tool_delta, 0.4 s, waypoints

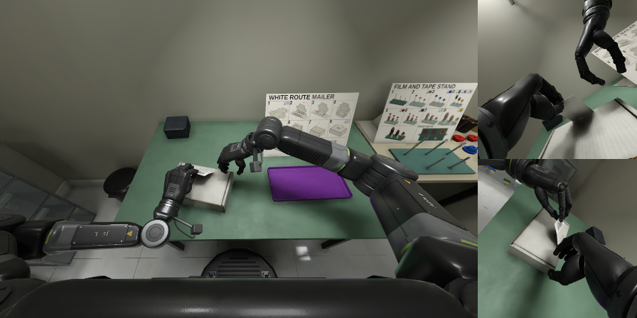R -24 492 330, 0 100 0, -98 0 21, 33, tips 15 23 125, 21 71 125, 4 71 125, -12 71 122, -28 74 109. L -159 480 315, 16 57 80, -11 82 -56, 0, tips 15 -39 123, 22 -49 125, 4 -51 126, -12 -46 121, -27 -49 109. Base. Head 0 52. Camera 645, 0 79 62, 100 0 0

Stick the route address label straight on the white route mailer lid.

R500560518500500500499t500500500i500500500m500499500r500500500l500500500 L500531495500499500500t501491497i499506498m500504498r500500500l500500500 E501500
